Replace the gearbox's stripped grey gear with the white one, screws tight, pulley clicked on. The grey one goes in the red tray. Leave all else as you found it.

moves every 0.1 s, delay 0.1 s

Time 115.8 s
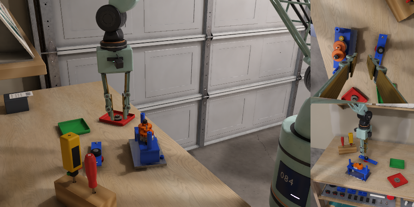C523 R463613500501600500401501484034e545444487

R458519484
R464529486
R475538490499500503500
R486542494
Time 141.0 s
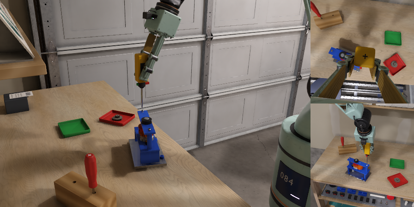C523 R488583527462591484460499592041e592422498

hold
hold
hold
R500503500
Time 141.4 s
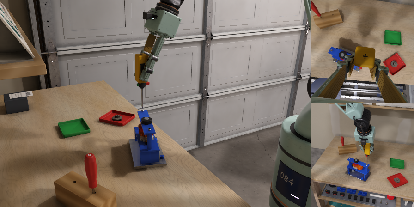C523 R488583527462591485460499592041e592422498

R501506500
R501507500
R501505500
hold
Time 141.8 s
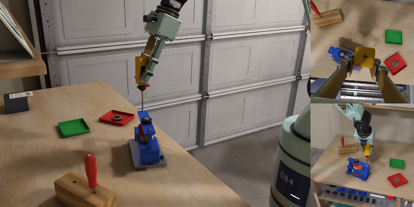C523 R488586527462591485460499592041e590423499

hold
hold
hold
hold
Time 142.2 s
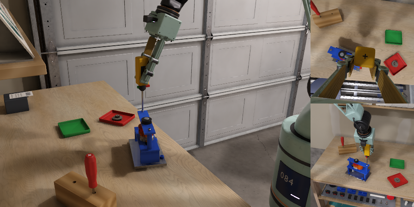C523 R488586527462591485460499592041e590423499

hold
R499502500
R499504499
R500505499
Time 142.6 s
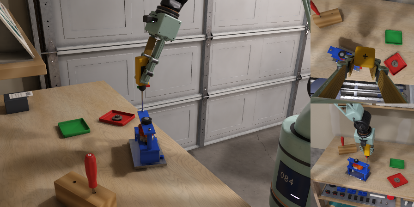C523 R488586527462591485460499592041e590423499

hold
R499505500
R499506500
hold
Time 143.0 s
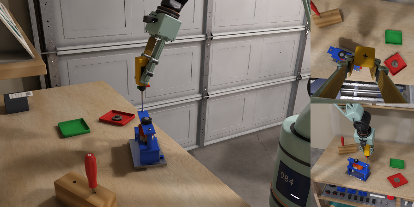C523 R488586527462591484460499592041e590423499

hold
hold
R500506500
R500506500
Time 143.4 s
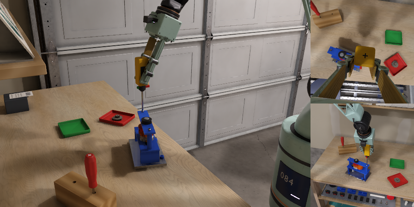C523 R488586527462591484460499592041e590423499

hold
R500506500
hold
R500507500
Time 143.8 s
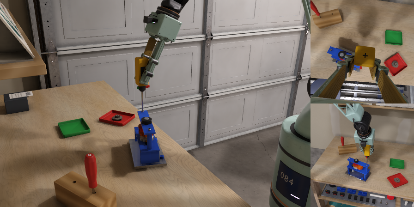C523 R488586527461591484460499592041e590423499

hold
hold
hold
hold
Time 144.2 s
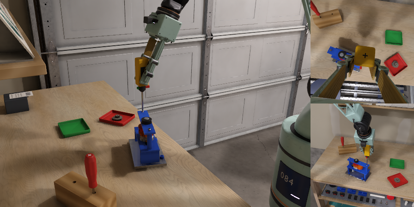C523 R488587527461591484460499592041e590423500

R500506500
R500507500
hold
hold
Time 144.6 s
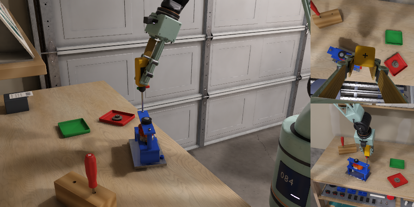C523 R488587527461591484460499592041e589423500

hold
hold
R500506500
R501507500
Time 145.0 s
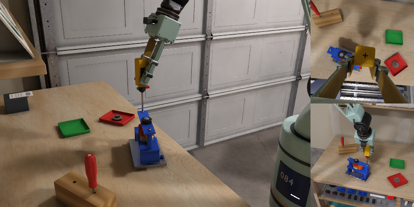C523 R488587527462591484459499591041e589424500

hold
hold
hold
hold
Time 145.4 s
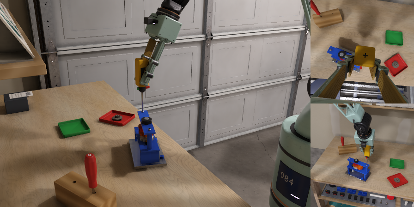C523 R488587527461591483459499591041e589424500

hold
R500507500
hold
hold
R500505500501500499500
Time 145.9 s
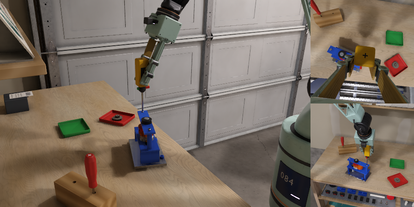C523 R488587527462591483458499591041e589424500

R500502500501497499500
R500498500501497499500
R500492500500498499500
R501483498
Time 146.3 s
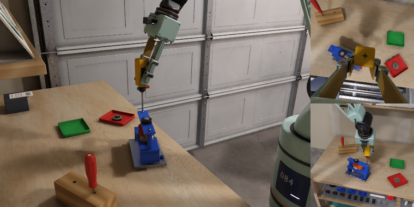C523 R488587527463591482455499589041e589424500

R502477494
R504482482
R506491469500501500500
R508497457500502500500
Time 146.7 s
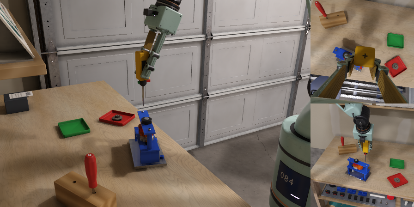C523 R489580524464591482455499589041e594421496

R510498451500502500500
R511499448499501500500
R511499449498501500500
R510500454498501500500
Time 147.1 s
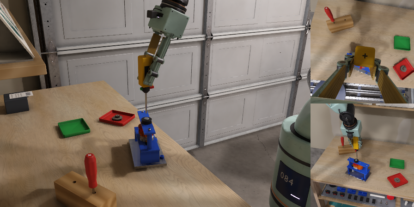C523 R493579500463592486459497591041e601418485

R508502460
R505508474498500499500
R503512488
R500509497
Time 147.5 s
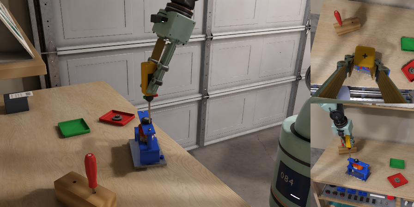C523 R496582486463592487460497592041e605417478

R500502500
hold
hold
R499501500500500501500
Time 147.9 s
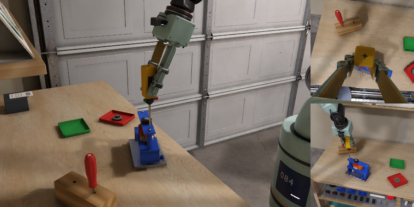C523 R495583485463592485460499592041e602417479

R499503499499500501500
R499504499499500501500
R500505500499500501500
R500505500
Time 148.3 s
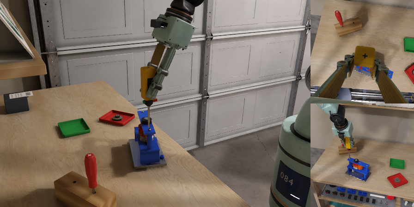C523 R495585485462591484460499592041e601418480

R500504500
hold
hold
hold
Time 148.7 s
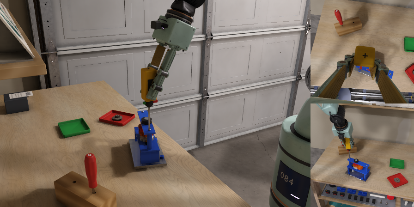C523 R495586485462591484460499592041e600418480

hold
hold
hold
hold
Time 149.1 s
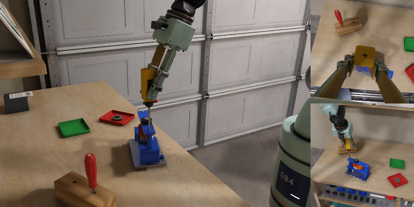C523 R495586485461591484460499592041e600418480

R499504499
hold
R500505499
hold
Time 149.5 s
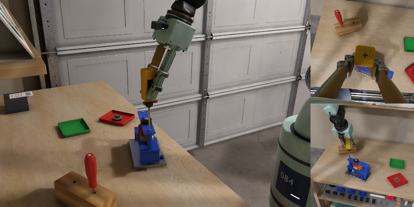C523 R495586485461591484460499592041e600418480

hold
hold
R499505500
R500505500
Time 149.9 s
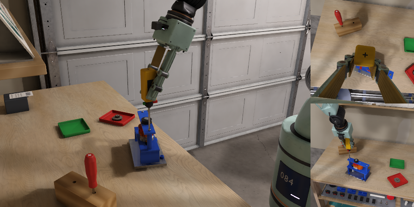C523 R495586485461591484460499592041e600418480

hold
R500505499
R500505499
hold
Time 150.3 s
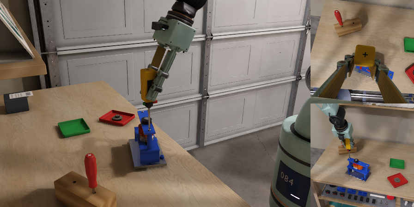C523 R495587485461590484460499592041e599418480

R500506500
hold
hold
hold
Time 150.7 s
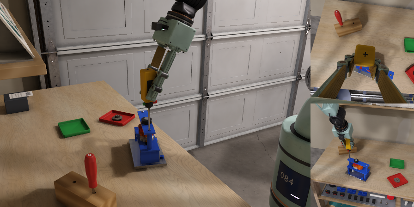C523 R495587485461590483460500592041e599418481

hold
hold
hold
R501505499
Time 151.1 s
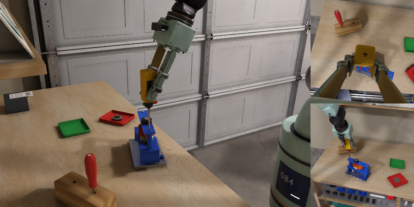C523 R495587485461590483460499592041e599418481

R501506499
hold
R500505500
hold
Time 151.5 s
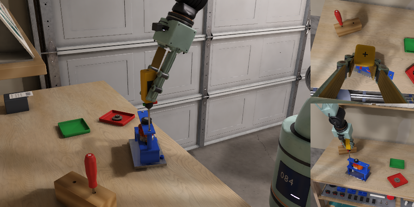C523 R495587485460590484460499592041e599418480

R501505500
R501506500
hold
hold
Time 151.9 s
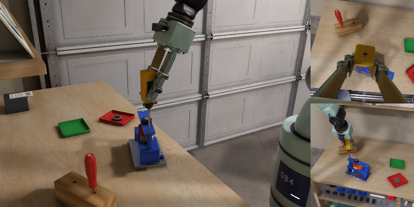C523 R495588485460590483460499591041e598418481

hold
hold
hold
hold
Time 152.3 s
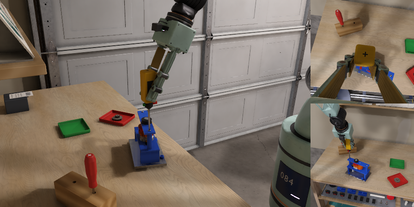C523 R495588485461590482458500591041e598418481

hold
R501504500500499499500
R501501500500497499500
R500496500500497499500
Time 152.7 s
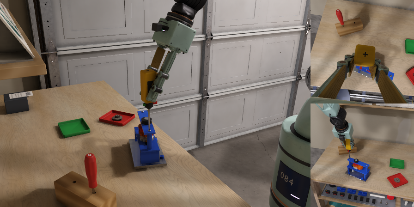C523 R495588485461590482457499591041e598418481

R500490499501498499500
R498481497
R495476495
R487483489500498500500
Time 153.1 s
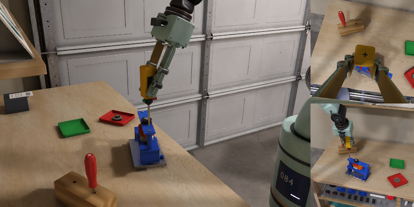C523 R494582484462591482455499589041e601418480

R478493481499495500500
R467499472499493500500
R462498467499492500500
R459498464499492502500
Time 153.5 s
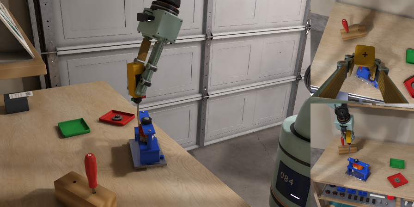C523 R483579475466592480448500585041e597419478

R459498463498492502500
R459498463498493502500
R458498463498492502500
R459501463498491503500
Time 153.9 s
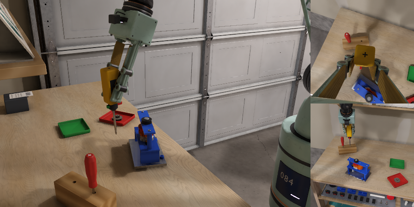C523 R465579460469592476439500579041e582423475

R460505464498491502500
R463516467498492502500
R466528470498493502500
R470538474497493503500
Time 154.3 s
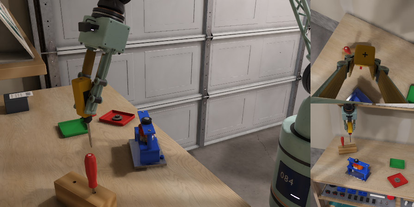C523 R448584446473592472429500570041e565431470

R476539479498493503500
R485533487
R494523494499499502500
R499510499
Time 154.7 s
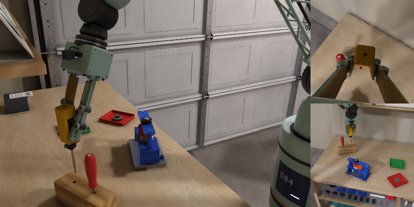C523 R438600438474591469423500564041e547441467

hold
R501499501
hold
R500501500
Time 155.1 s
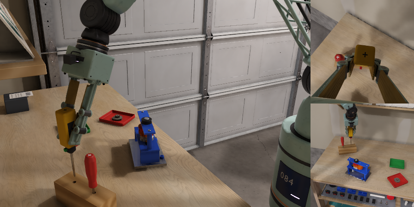C523 R438602438473591468423499564041e546442467

R500505500
R500510499
R500513499
R501512500
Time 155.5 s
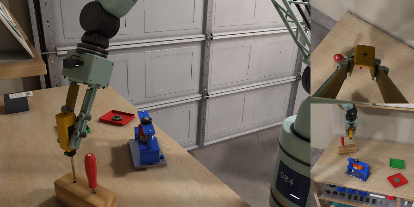C523 R438604438473591468424500564041e544443467

R500516501
R501522501
R501529500
R501528501
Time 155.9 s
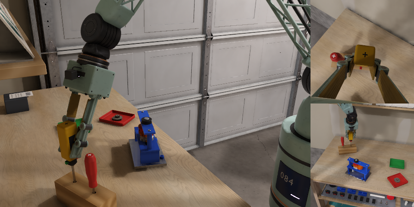C523 R438614437473591468423500564041e539447467

R501520501500500500500
R500513500500500499523
R500505500
hold
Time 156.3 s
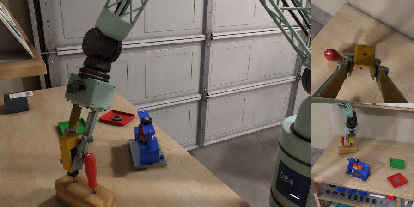C523 R438622438473591468423500564041e534452467

hold
hold
hold
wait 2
R502493503
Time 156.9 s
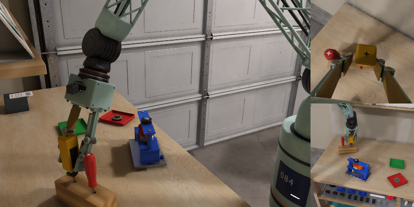C523 R438622438473591468423500564064e533452467

R504485506
R508473510
R510464513
R513458515
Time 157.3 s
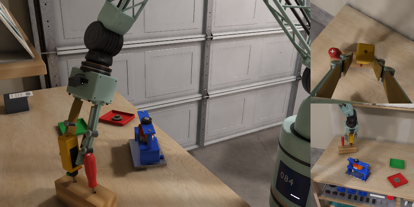C523 R440616440473591468423500564064e538448468

R513457515
R512459514
R511461514
R508470511
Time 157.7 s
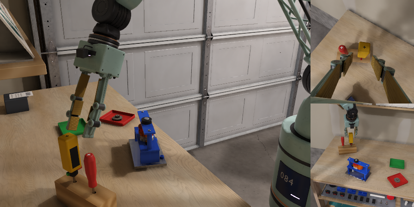C523 R446597446472591468424499565064e553437472

R506482507
R502493503
hold
R500500500
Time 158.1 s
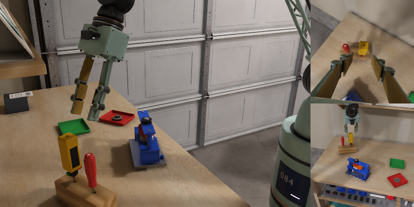C523 R448588450473591468424500564064e560433473

hold
hold
hold
hold
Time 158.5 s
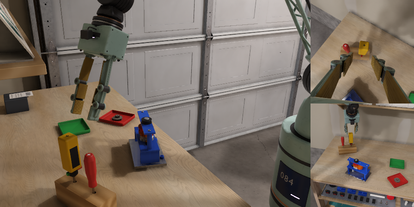C523 R448588450473591468423500564064e560433473

hold
hold
hold
hold
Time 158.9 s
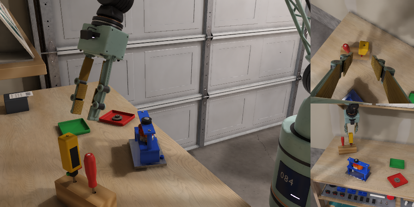C523 R448588450473591468423500564064e560433473

hold
hold
hold
hold
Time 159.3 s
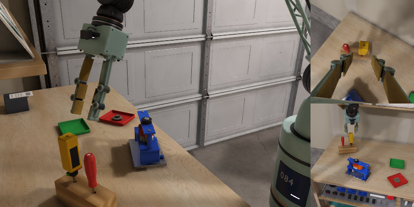C523 R448588450473591468423500564064e560433473

done
